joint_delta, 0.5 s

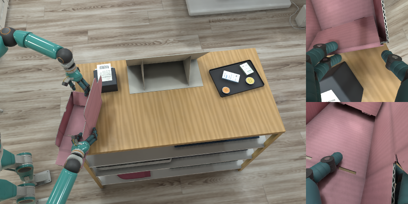R joints 69 54 -67 100 92 -20 43, 531 0 845, 30 82 -49, 94 -17 30, 58, tips 0 -33 144, 12 46 146, -12 38 147. L joints 84 69 -63 92 97 -74 -3, 549 226 897, 8 -27 -96, -72 65 -24, 71, tips 0 51 145, 12 -40 147, -12 -34 146. Torso joints 440. Base. Camera 697 -610 2203, 14 45 -88, 96 -27 1

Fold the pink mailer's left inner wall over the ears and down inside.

R500496490494475505513502t500495502i500495500m500500500 L503488501484497501490444t500465495i500525495m500523495 T499 B500500500
